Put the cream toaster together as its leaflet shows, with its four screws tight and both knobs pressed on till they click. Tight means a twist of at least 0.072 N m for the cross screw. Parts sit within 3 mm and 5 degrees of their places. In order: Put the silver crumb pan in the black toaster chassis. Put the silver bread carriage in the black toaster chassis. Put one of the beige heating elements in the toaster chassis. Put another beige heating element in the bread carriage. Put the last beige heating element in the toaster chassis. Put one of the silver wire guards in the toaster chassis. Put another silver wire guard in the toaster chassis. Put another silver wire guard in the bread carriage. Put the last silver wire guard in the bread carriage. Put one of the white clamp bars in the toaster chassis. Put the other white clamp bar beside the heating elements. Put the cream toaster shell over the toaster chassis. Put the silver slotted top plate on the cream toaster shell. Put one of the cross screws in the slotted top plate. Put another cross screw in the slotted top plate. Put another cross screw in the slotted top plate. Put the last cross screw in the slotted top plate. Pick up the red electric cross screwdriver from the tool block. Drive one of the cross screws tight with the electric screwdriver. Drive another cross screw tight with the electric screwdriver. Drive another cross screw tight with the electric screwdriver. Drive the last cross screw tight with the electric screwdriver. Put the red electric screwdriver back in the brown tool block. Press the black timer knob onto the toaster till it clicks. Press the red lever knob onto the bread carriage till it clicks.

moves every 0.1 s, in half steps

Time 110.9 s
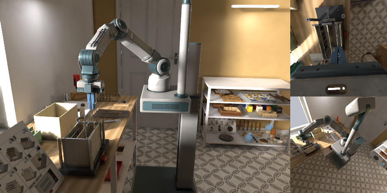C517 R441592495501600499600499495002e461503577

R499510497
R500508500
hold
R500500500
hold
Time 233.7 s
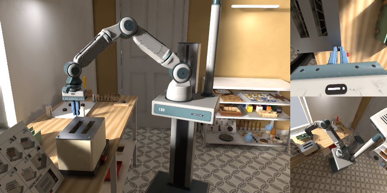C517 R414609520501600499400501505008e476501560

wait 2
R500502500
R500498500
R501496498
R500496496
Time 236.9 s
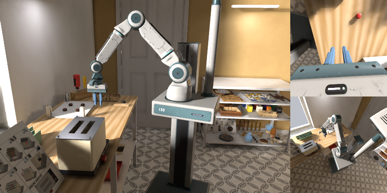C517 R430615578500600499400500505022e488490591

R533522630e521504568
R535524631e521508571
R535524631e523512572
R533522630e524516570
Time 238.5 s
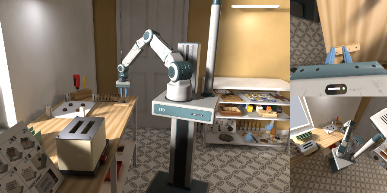C517 R458635687500600499400500505022e510516646

R522544588
R516546557
R506530525
hold
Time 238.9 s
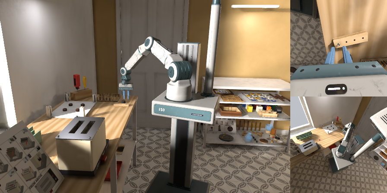C517 R460642698500600499400500505022e512528653

hold
hold
hold
hold
R500522500
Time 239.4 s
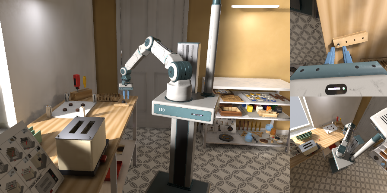C517 R460642697499600499400500505022e512528653

R501544498
R501552498
R500540500
R502524501
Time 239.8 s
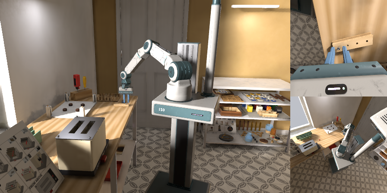C517 R461651697500600499400500505022e510534654

R502510501
hold
R500500500500500500478
hold
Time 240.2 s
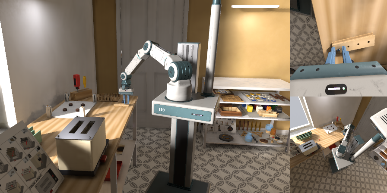C517 R461652697499600499400500506008e510535654

hold
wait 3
R500476500
R500450496e515462495
R498424470
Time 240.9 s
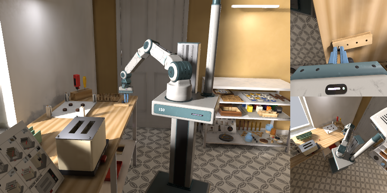C517 R461648697499600499400499505008e511531653

R496418438
R493420410
R493432396
R493452384e497420446
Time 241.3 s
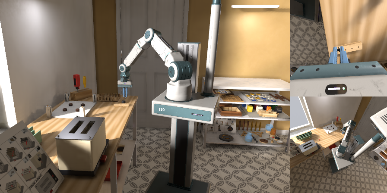C517 R460632682499600500400499505008e512512645

R491468376e492432445
R492476371e485440441
R492476371e481444436
R492476371e481448436
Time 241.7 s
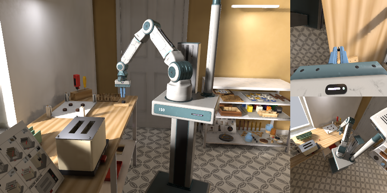C517 R458627659500600500400500505008e509499632

R492478371e481452433
R492478371e480456431
R490478370e483460430
R492476371
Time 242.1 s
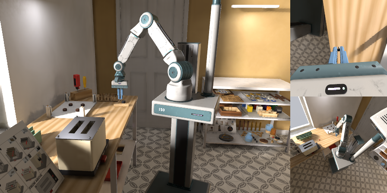C517 R456621630500600499400500506008e505490618

R491478373
R491478373
R492476371e490474430
R492476371e494476432
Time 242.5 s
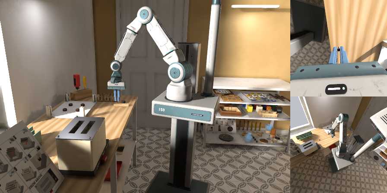C517 R454617604500600499400500505008e502483603

R492476374e495480433
R491478373e494484432
R492478371e494486435
R492478371e495490437
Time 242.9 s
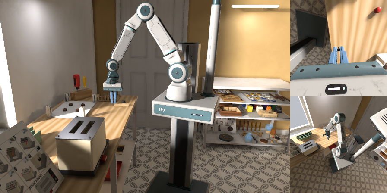C517 R453613581500600499400500506008e501480588

R491476373e495492437
R491476373e494496439
R492476371e493498441
R492478371e492504442
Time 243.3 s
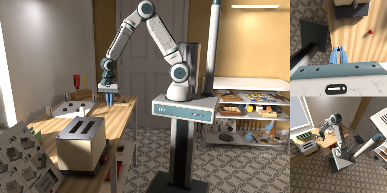C517 R451607551501600499400501505008e499479576

R491478373e490506444
R491480373e488510445
R492486381e484514447
R494502409
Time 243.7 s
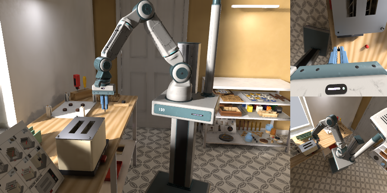C517 R449603526501600500400501505008e497481564

R495514440
R498514473
R499506490
hold
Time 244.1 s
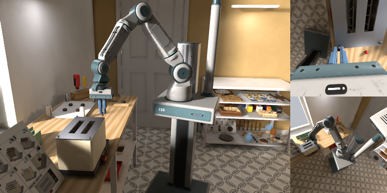C517 R449605518501600499400501505008e494483559

hold
R499506502
R499512502
R499514502
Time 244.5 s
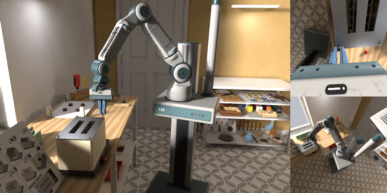C517 R449607518501600499400501505008e493484559

R500510500
R500508500
R500508500
R500510500
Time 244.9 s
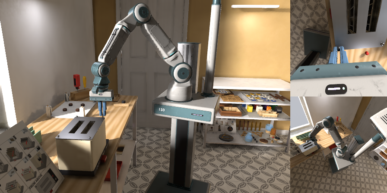C517 R449609518501600499400501505008e492485559

R500510500
hold
R500504500
hold
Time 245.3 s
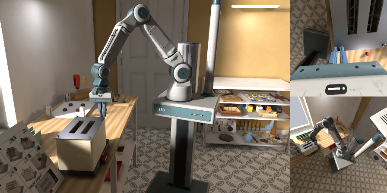C517 R449610518501600499400501505008e492485558

hold
R500504500
R500508500500500500515
R500506500500500500511
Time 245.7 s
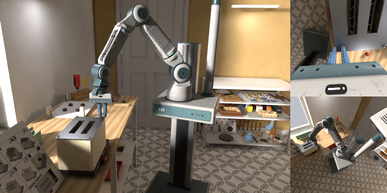C517 R448611518501600499400501505020e491486558

R502502501
hold
hold
hold
R499480494502496501500
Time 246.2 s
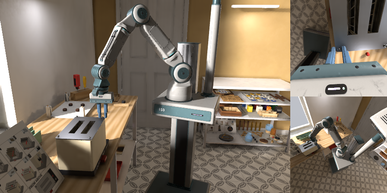C517 R449611518501600499400501505019e491486558

R496462483501488503540
R486462448504464509540e509496487
R477478414506438513529e491514466
R467486384509422515500e482526446
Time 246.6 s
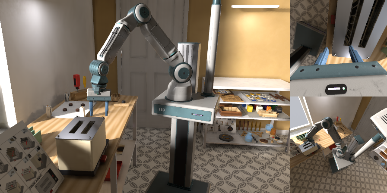C517 R445605506494600501403495475060e492485555

R467486377510416518500e483532442
R466484374510414521500e483534442
R466484374509414520500e482538443
R466484371509414520500e481540445
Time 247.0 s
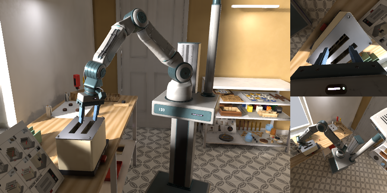C517 R438601480480598500437487424060e488492543

R467484373509414520500e480546449
R468482371509414520500e480550449
R468484371509414520500e478556448
R468484371509414520500e478560448
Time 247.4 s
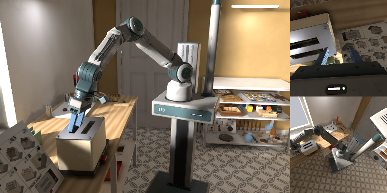C517 R432598454470595490494488401060e484503533

R468484371509414520500e478568448
R471484375507418519500e481572448
R473486386508424517500e486576448
R479488411506440513500
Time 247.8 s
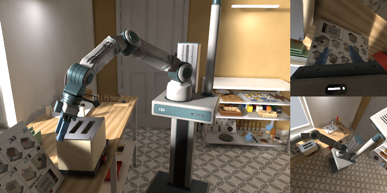C517 R426595432467592479544495410060e480517522

R486492436504458509500
R493494467501478506500
hold
hold
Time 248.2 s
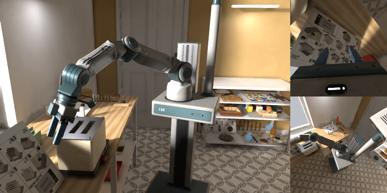C517 R425594423468591474561499421060e480524517

hold
hold
hold
B497500494
B490500481
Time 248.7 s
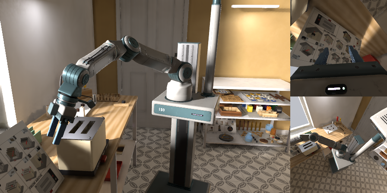C517 R424595424467591474560499420060e480524517

R499500502 B482501464
R497498505 B479501453
B483501458
B490500477
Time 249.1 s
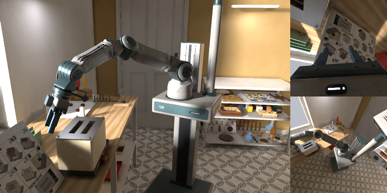C517 R411594446465591478552499415060e477524531

R503502495 B492500494
R506500494 B487500502
B477500502
R502496504499500502500 B467500498
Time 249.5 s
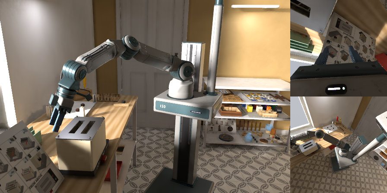C517 R416594449465591477553499415060e479524536

B458501494
B450501493
B444501494
B438501496
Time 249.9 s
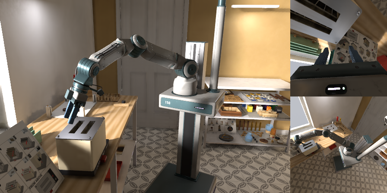C517 R424594469465591477552499415060e488524554

B433501496
B429502496
B427502497
B425502498
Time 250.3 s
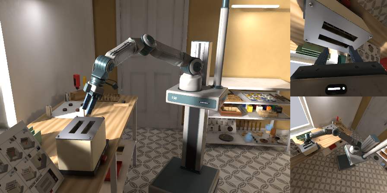C517 R435594493464591478551499414060e501523580

B425501501
B426501501
B429501501
B432501501
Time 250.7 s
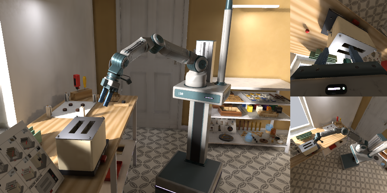C517 R449594520464591478551499414060e515523607

B437501501
B442501501
B449501501
B457500502
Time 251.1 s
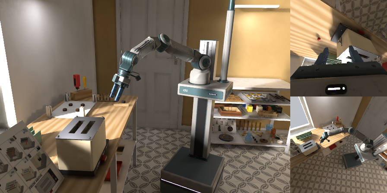C517 R461594544464591478551499414060e526523628

B465500502
B474500501
B483500500
hold
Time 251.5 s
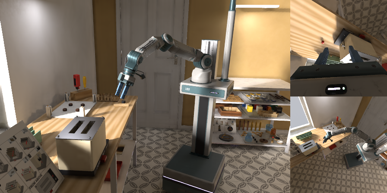C517 R466594552464591478551499414060e532523638

B500500496
B506500487
B511500477
R496500502 B516500466
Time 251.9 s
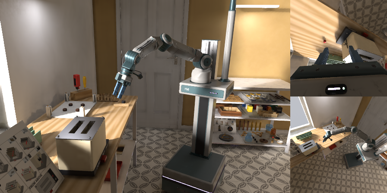C517 R460594554463591479548499412060e530523639

B520500458
R497502501 B525499450
R498500503 B529499443
B532498435
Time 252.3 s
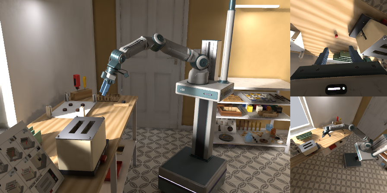C517 R439594566461591483538499407060e518524642

B535498429
R499500502 B539497423
B542497420
B543496415
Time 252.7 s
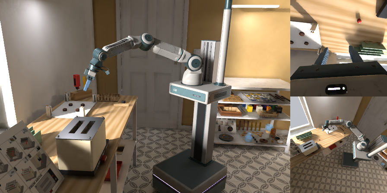C517 R404595596459591493515499401060e500524650

R499500502 B544496413
B546496411
B547496412
B546496411
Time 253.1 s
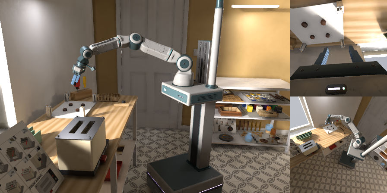C517 R374595637458591503490499400060e481524665

B545496412
B544496415
B543496419
B541496423
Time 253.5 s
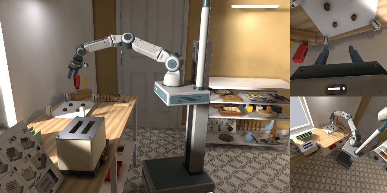C517 R357595682460591513466499406060e467524683

B539497429
B535497436
B532497442
R501498498 B528498448
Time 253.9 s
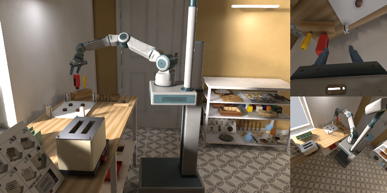C517 R351594719463591520449499414060e459524700

B524498457
R500500496 B519498466
B515499472
R501498498 B510499481
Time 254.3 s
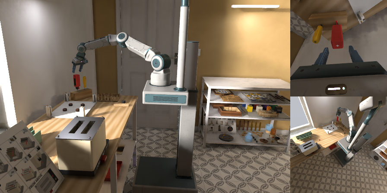C517 R350595737465591524442499419060e456524710

B505499490
R499498497
hold
hold
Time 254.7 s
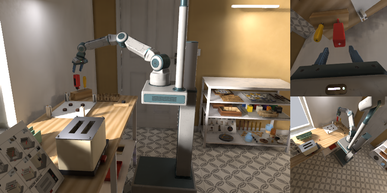C517 R349594738466591524441499419060e455524711

hold
hold
hold
hold
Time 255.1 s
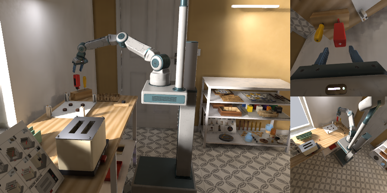C517 R350594738466591524441499419060e455524711

hold
hold
R500500500 B500500500
R497504501
R497508501
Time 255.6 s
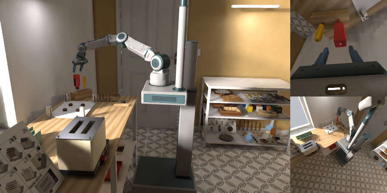C517 R349595739466591524441499419060e455524711

R497506501
hold
hold
R500500500
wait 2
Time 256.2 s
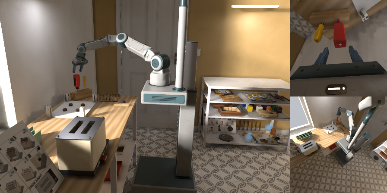C517 R349596739466591524441499419060e455525711

R486514503
R472530506
R476552504
R491562504
